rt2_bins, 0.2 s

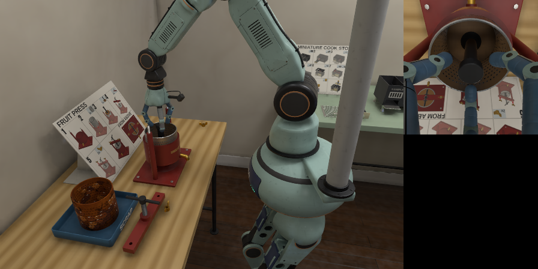R 431 -178 996, 0 0 -100, 70 71 0, 54, tips 0 -35 146, 30 18 146, -30 18 146. Base. Camera 291 763 1506, -2 -86 -51, -100 3 -2

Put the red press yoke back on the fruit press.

0 128 131 145 128 128 130 158 128 128 128 128 128 128 128 128 128 128 128 128
